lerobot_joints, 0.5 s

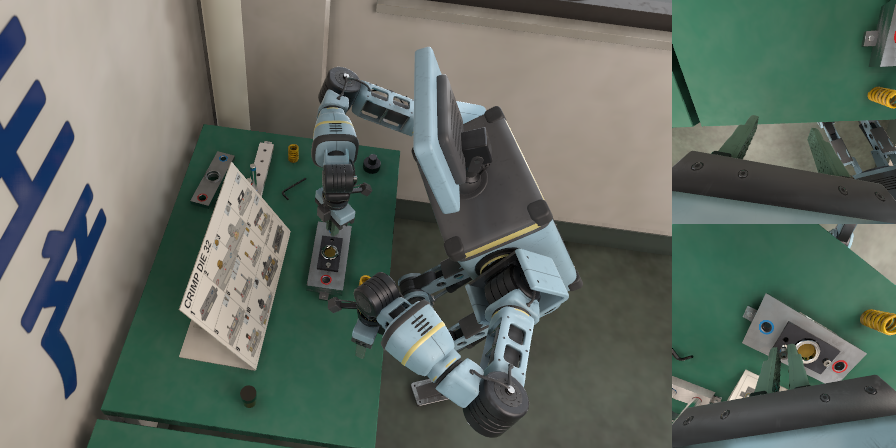R joints 140 26 -94 110 -74 88 -121, 439 -65 941, 1 0 -100, -43 90 0, 12. L joints 154 60 -104 121 -70 94 26, 422 278 975, 0 1 -100, -55 -83 -1, 70. Torso joints 327. Base. Camera 679 842 2260, -16 -57 -81, -98 18 6
{"right_j1.pos": 139.9, "right_j2.pos": 25.5, "right_j3.pos": -93.8, "right_j4.pos": 110.3, "right_j5.pos": -74.2, "right_j6.pos": 88.1, "right_j7.pos": -121.4, "right_grip.pos": 11, "left_j1.pos": 154.2, "left_j2.pos": 60.0, "left_j3.pos": -104.3, "left_j4.pos": 121.0, "left_j5.pos": -69.9, "left_j6.pos": 94.3, "left_j7.pos": 26.2, "left_grip.pos": 63, "t1.pos": 326.7, "forward.pos": 0.0, "left.pos": 0.0, "turn_left.pos": 0.0}

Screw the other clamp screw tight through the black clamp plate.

{"right_j1.pos": 138.8, "right_j2.pos": 25.2, "right_j3.pos": -94.3, "right_j4.pos": 110.7, "right_j5.pos": -75.5, "right_j6.pos": 87.3, "right_j7.pos": -122.2, "right_grip.pos": 0, "left_j1.pos": 154.2, "left_j2.pos": 60.0, "left_j3.pos": -104.3, "left_j4.pos": 121.0, "left_j5.pos": -69.9, "left_j6.pos": 94.3, "left_j7.pos": 26.2, "left_grip.pos": 63, "t1.pos": 326.7, "forward.pos": 0.0, "left.pos": 0.1, "turn_left.pos": 0.0}
